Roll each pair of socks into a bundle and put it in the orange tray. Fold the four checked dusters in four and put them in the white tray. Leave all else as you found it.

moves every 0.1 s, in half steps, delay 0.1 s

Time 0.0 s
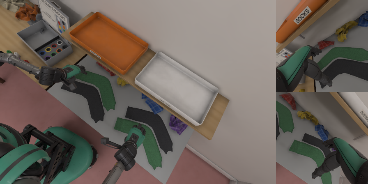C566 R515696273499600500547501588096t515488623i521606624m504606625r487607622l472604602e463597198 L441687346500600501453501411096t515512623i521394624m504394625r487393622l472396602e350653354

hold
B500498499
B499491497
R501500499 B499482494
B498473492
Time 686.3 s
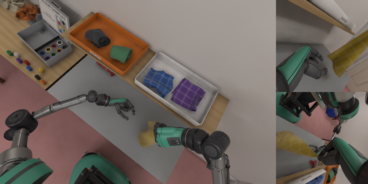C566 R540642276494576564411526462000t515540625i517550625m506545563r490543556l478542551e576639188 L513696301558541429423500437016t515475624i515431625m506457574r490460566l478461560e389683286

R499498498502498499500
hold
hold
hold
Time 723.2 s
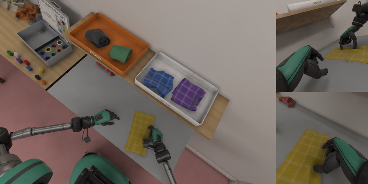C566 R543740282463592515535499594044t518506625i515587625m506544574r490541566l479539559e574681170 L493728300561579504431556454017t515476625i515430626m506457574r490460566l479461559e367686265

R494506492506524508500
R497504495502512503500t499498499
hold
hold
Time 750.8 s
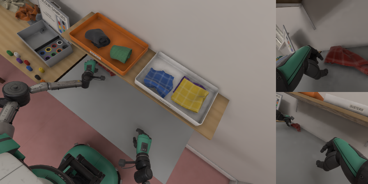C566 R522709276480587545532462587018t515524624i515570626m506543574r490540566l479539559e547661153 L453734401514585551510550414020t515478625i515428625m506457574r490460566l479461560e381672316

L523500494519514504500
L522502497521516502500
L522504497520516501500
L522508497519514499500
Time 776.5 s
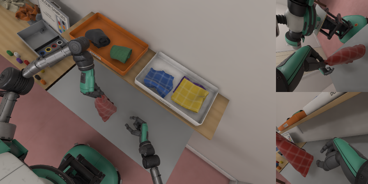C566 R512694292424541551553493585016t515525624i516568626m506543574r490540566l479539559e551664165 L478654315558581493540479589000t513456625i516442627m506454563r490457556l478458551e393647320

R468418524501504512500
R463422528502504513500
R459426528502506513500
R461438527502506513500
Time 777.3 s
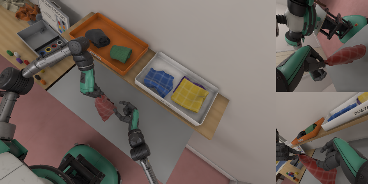C566 R498666302422528556558500581016t515525624i516568626m506543574r490540566l479539559e551669178 L478654315558581493540479589000t513456625i516442627m506454563r490457556l478458551e393647320

hold
hold
hold
R497500499
hold
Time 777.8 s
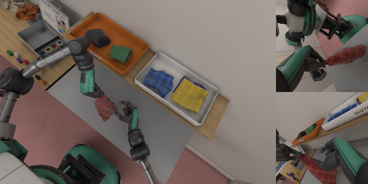C566 R498666302422528556558500581016t515525624i516568626m506543574r490540566l479539559e551669178 L478654315558581493540479589000t513456625i516442627m506454563r490457556l478458551e393647320

R497500499
hold
hold
R498496501500502500500 L500498500500492500500
R497494502500504500500 L499498498500484500500
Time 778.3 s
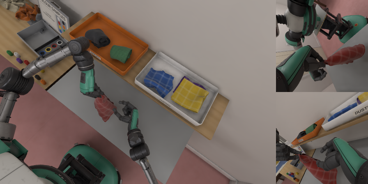C566 R498666302422528556558500581016t515525624i516568626m506543574r490540566l479539559e551669178 L478654315558581493540479589000t513456625i516442627m506454563r490457556l478458551e393647320

R494492502499506498500 L499500498502478499500
R493492500499508498500 L500500500502474499500
R493492500499508498500e498502508 L500500500500472500500
R492490503500508500500 L502500499500472500500
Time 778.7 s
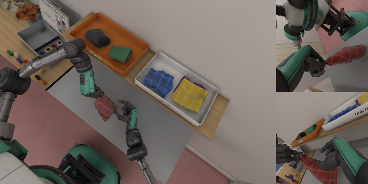C566 R497665303424529559561500579016t515525624i516568626m506543574r490540566l479539559e551671180 L478654315559581501528479594000t513456625i516442627m506454563r490457556l478458551e389648320

R492488503500508500500 L501500497500472500500
R494490502499508498500 L500500500500472500500
R493490500499508498500 L500498500500472500500
R491490501500508500500 L500500500500472500500
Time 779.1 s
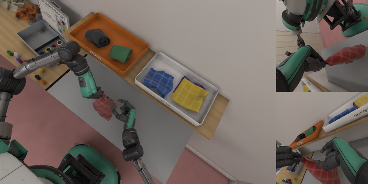C566 R496663304428529563566500575016t515525624i516568626m506543574r490540566l479539559e551672182 L478654315557581513507479597000t513456625i516442627m506454563r490457556l478458551e384648320

R492490503500508500500 L502500499500472500500
R494490502499506498500 L502500499500474500500e481492496
R494492502499506498500 L502500499500478500500
R496492501 L500500500500482500500
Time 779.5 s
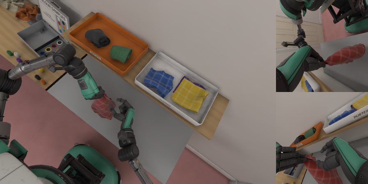C566 R494661304432530567570500571016t515525624i516568626m506543574r490540566l479539559e550673185 L478654316553581525487479597000t514456625i516442627m506454563r490457556l478458551e380647320

R497496499500502500500 L500500500499490498500
hold
hold
hold
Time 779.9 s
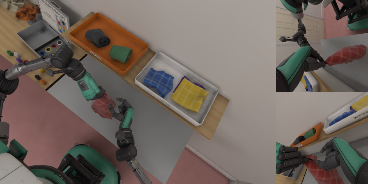C566 R494660304434531569572500569016t515525624i516568626m506543574r490540566l479539559e550674186 L478654316550581530476479595000t514456625i516442627m506454563r490457556l478458551e379647319

R492502510500488500500
R485504520500478500500
R480504524500474500500
R479502522500472500500
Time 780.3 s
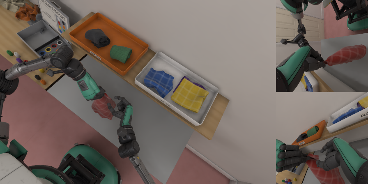C566 R491660307427531561564500577016t515525624i516568626m506543574r490540566l479539559e550673188 L478654316550581530477479595000t514456625i516442627m506454563r490457556l478458551e379647319

R480500516500474500500
R482500513500478500500
R488500508500484500500 L499498498
R493500505500492500500
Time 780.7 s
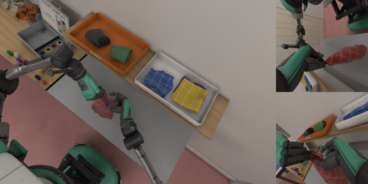C566 R487661310417531547549500587016t515525624i516568626m506543574r490540566l479539559e551669192 L478654316550581530477479595000t514456625i516442627m506454563r490457556l478458551e379647319

hold
hold
hold
Rt500502500i500497500
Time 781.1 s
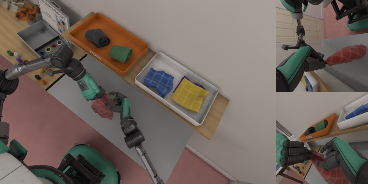C566 R486661311416530545547500588016t515525624i516568626m506543574r490540566l479539559e551669193 L478654316550581530477479595000t514456625i516442627m506454563r490457556l478458551e379647319

Rt500505500i500494500
Rt500505500i500494500
Rt500505500i500493500
Rt500505500i500493500
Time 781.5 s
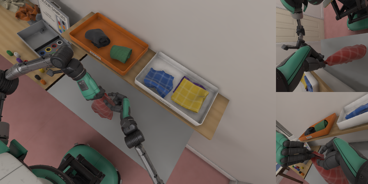C566 R486661311416531545548500588010t515529625i516563626m506543574r490540566l479539559e551669193 L478654316550581530477479595000t514456625i516442627m506454563r490457556l478458551e379647319

Rt500505500i501493500
Rt500505500i501493500
Rt500505500i501493499
Rt500505500
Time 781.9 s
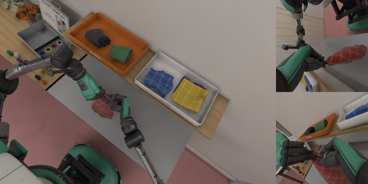C566 R486661310416531545548500588000t515535625i516556626m506543574r490540566l479539559e551669193 L478654316550581530477479595000t514456625i516442627m506454563r490457556l478458551e379647319

R499498498t500505500i501495499
Rt500506500i501495499
Rt500508499i501494498
Rt500508498i501493498
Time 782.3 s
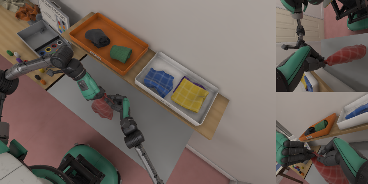C566 R486661310416531545548500588000t515537626i517553626m506543574r490540566l479539559e551669193 L478654316550581530477479595000t514456625i516442627m506454563r490457556l478458551e379647319

Rt502518493i503482493m500500497r500500498l500500499
R500500500t503528487i505472486r500500497l501500497
Rt504532485i507469484m500500497
Rm500500497r500500497l501501497
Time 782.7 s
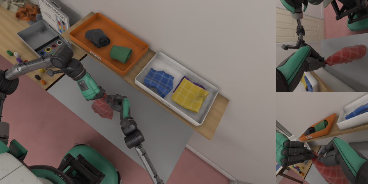C566 R486661310416531545548500588000t515538625i516552626m506543572r490540564l479539558e551669193 L478654316550581530477479595000t514456625i516442627m506454563r490457556l478458551e379647319

Ri506470484m500500497r500500497
Rm500500497l500501498
Rm500500497r500500497l500500498
Rm500500497l500500498
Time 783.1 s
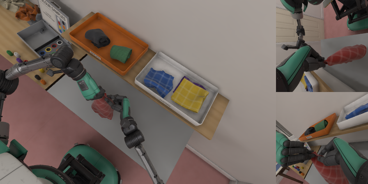C566 R486661310416531545548500588000t515539625i517552626m506544568r490540560l479540555e551669193 L478654316550581530477479595000t514456625i516442627m506454563r490457556l478458551e379647319

Rm500500497r500501497l500501498
Rm500500497l500501498
hold
Rm500501498r499501499l500501499
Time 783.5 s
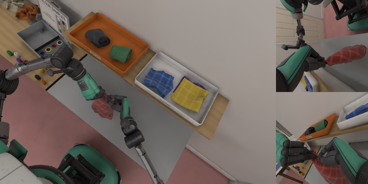C566 R486661310416531545548500588000t515539625i517552626m506544564r490541557l478541552e551669193 L478654316550581530477479595000t514456625i516442627m506454563r490457556l478458551e379647319

hold
Rm500501499r500501499
Rr500501499
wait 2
Lt505471487i506531485m500501501
Lt503488495i503517493m500502503r500502504l500501501
Lt501511500i500498498m500502508r500504505l501502506
Lt502515499i499490498m500501509r500502509l501502507
Lt501520499i499488499
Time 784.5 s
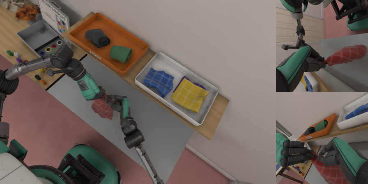C566 R486661310416531545548500588000t515539625i517552626m506545563r490543556l478542551e551669193 L478654316550581530477479595000t514456625i516442627m506456565r490458558l478459552e379647319

Lt500513499m500501503r500499503l500501503
Lt500506500i500497500m500500502r500500502
Ll500500501
hold
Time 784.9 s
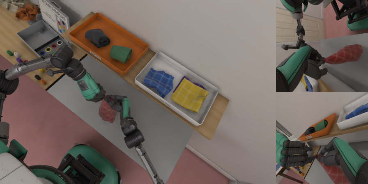C566 R486661310416531545548500588000t515539625i517552626m506545563r490543556l478542551e551669193 L478654316550581530477479595016t515475624i515431625m506457573r490459565l479461559e379647319

L500498500501500502500
L499496498
L496494498
L492492496
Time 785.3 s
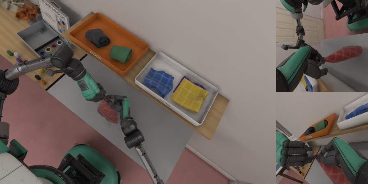C566 R486661310416531545548500588000t515539625i517552626m506545563r490543556l478542551e551669193 L478654316550581530477479595016t515475624i515431625m506456574r490460566l478461559e379646319

L491486494
L490480492
L486476490
L486478490
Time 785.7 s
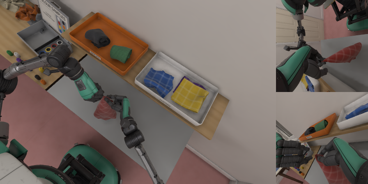C566 R486661310416531545548500588000t515539625i517552626m506545563r490543556l478542551e551669193 L476651315550581530477479595016t515475624i515431625m506456574r490460566l478461560e378646319

L491486494
hold
hold
hold
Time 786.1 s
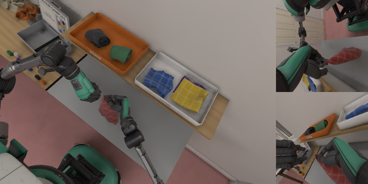C566 R486661310416531545548500588000t515539625i517552626m506545563r490543556l478542551e551669193 L474648314550581530477479595016t515475624i515431625m506456574r490460566l478461560e377645319

L500500500
R500498500499500498500 L498500501498498501500
R502496499498498497500 L493500507495490503500
R503494498497498495500 L486502515490484507500
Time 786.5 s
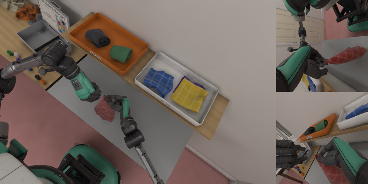C566 R486661310416531545548500588000t515539625i517552626m506545563r490543556l478542551e551668193 L474648314549581530476479595016t515475624i515431625m506456574r490460566l478461560e377645319

R505492497497496492500 L478502520487476509500
R505490497496496491500 L474502523484472511500
R508490497495496489500 L474502525482470513500
R508488497495496489500e505474504 L474502525483470514500
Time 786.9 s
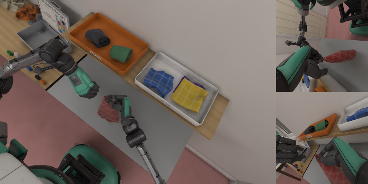C566 R487659310417537542545500589000t515539625i517552626m506545563r490543556l478542551e552665194 L470649318539587530462486591016t515475624i515431625m506456574r490460566l478461560e375645318

R508488497495496489500 L474502525483470514500e485490496
R507488495496496491500 L475502527482470513500
R505488497496496491500 L473502528482470513500
R506488498495496489500 L474504525482470513500
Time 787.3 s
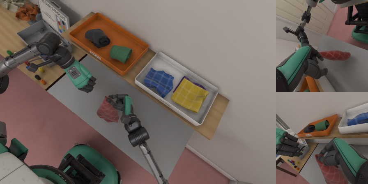C566 R489658309419544538542500591000t515539625i517552626m506545563r490543556l478542551e552661194 L463650324524594524443493582016t515475624i515431625m506456574r490460566l478461560e372643318

R506488498495496489500 L477512523481472511500
R505488497496494488500 L480520521478472508500
R505488497495492486500 L484526519477472506500
R508488497495492486500 L485530517476472504500
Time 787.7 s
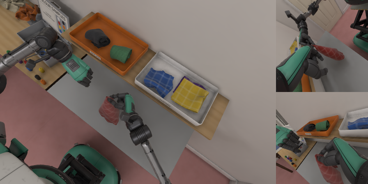C566 R490655308422552533539500592000t515539625i517552626m506545563r490543556l478542551e553658196 L458653329512598513427500568016t515475624i515431625m506456574r490460566l478461560e369644317

R508486497495492486500 L487532516476472504500
R508486497495492486500 L486532515477472502500
R506488498496490483500 L487532514477472502500
R506488498496490483500 L486534515476472504500
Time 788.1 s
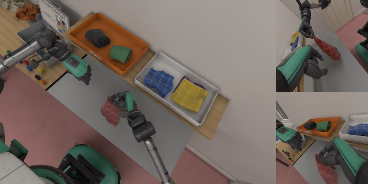C566 R492653307426561527533499594000t515539625i517552626m506545563r490543556l478542551e552655198 L455660332508600497414508550016t515475624i515431625m506456574r490460566l478461560e364648315

R506488498495492486500 L487534516476472504500
R506486498495492486500 L487534516475472503500
R505486497495492486500 L486532515477472502500e474504487
R506486498495492486500 L484532516478472503500
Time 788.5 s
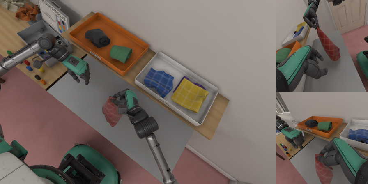C566 R493651307431569520527499596000t515539625i517552626m506545563r490543556l478542551e552652202 L452666334507598482406513532016t515475624i515431625m506456574r490460566l478461560e360651313

R505488497495492486500 L486534515476472504500
R505490497497490485500 L487536514475472503500
R506490498499490484500 L491536508474472498500
R503490498499488484500e495480511 L496540505475474495500
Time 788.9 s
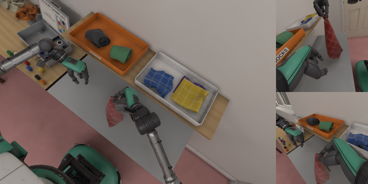C566 R495649306438578513520500598000t515539625i517552626m506545563r490543556l478542551e551648205 L449675337511593464401514506016t515475624i515431625m506456574r490460566l478461560e355652311

R503492498499486484500 L499542503475474493500
R503492498500486483500 L501542502474474491500
R502494499500486483500 L503542501473476492500
R502494499499486484500 L502542499473476492500
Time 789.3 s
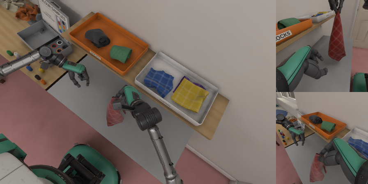C566 R496647305448585506510499599000t515539625i517552626m506545563r490543556l478542551e550645208 L449683338524584451403517483016t515475624i515431625m506456574r490460566l478461560e350654308

R504494499499486484500 L502544499474474491500
R502494499500486483500 L502544499475474493500
R502492499500486483500i506469484 L502542499475474493500
R503494498500486483500 L502542499473474492500
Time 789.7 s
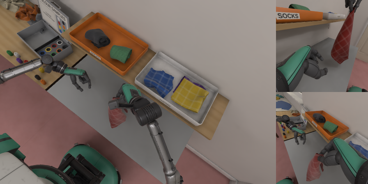C566 R497647305457590501500499600000t515539625i517552626m506545563r490543556l478542551e548642211 L450691338537572442408517464016t515475624i515431625m506456574r490460566l478461560e346656305

R503494498500486483500 L502544499473476492500
R503494498501486484500 L503542498474476491500
R502494499501488487500 L503536498480480492500
R501496497500492490500 L501526497485484496500
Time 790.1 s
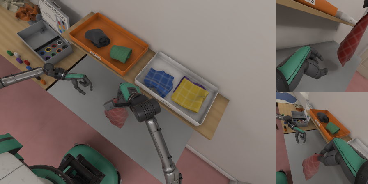C566 R498646305470595497488499599000t515539625i517552626m506545563r490543556l478542551e547639213 L451701337554556437419512443016t515475624i515431625m506456574r490460566l478461560e344658303

L500514500492492498500
R500498500499500498500 L500504500
hold
R500500500
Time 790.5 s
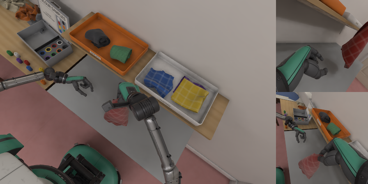C566 R499645304475597496485500599000t515539625i517552626m506545563r490543556l478542551e546638214 L452705337559550437424510436016t515475624i515431625m506456574r490460566l478461560e344659302

hold
hold
hold
hold
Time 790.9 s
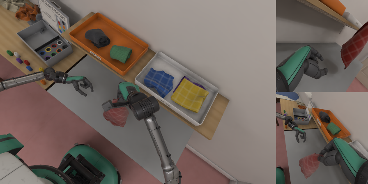C566 R499645304475597496485500599000t515539625i517552626m506545563r490543556l478542551e546638215 L452705337559550437424510436016t515475624i515431625m506456574r490460566l478461560e344659302

hold
hold
hold
hold
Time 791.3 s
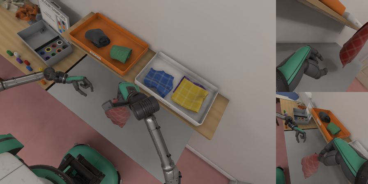C566 R499645304475597496485500599000t515539625i517552626m506545563r490543556l478542551e546638215 L452705337559550437423510436016t515475624i515431625m506456574r490460566l478461560e344659302

hold
hold
hold
hold
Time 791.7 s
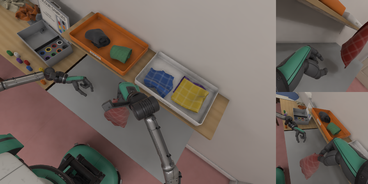C566 R499645304475597496485500599000t515539625i517552626m506545563r490543556l478542551e546638215 L452705337559550437423510436016t515475624i515431625m506456574r490460566l478461560e344659302

hold
hold
hold
hold
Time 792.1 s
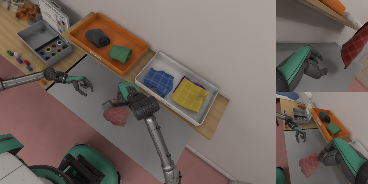C566 R499645304475597496485500599000t515539625i517552626m506545563r490543556l478542551e546638215 L452705337559550437423510436016t515475624i515431625m506456574r490460566l478461560e344659302

hold
hold
hold
hold
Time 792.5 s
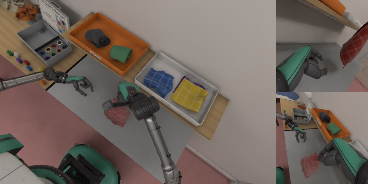C566 R499645304475597496485500599000t515539625i517552626m506545563r490543556l478542551e546638215 L452705337559550437423510436016t515475624i515431625m506456574r490460566l478461560e344659302

hold
hold
hold
hold
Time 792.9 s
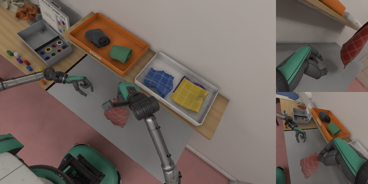C566 R499645304475597496485500599000t515539625i517552626m506545563r490543556l478542551e546638215 L452705337559550437423510436016t515475624i515431625m506456574r490460566l478461560e344659302

hold
hold
hold
hold
R499498498501490497500 L501500497500498500500
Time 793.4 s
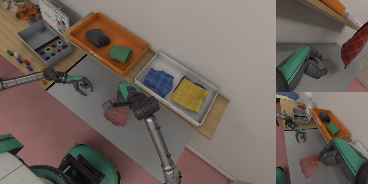C566 R499645304475597496485500599000t515539625i517552626m506545563r490543556l478542551e546638215 L452705337559550437423510436016t515475624i515431625m506456574r490460566l478461560e344659302

R499498498502482492500 L504500495
R497500499502474489500 L507500493499498498500
R497498499503468486500 L509502492499498498500
R499498498501466484500 L507502493500496500500
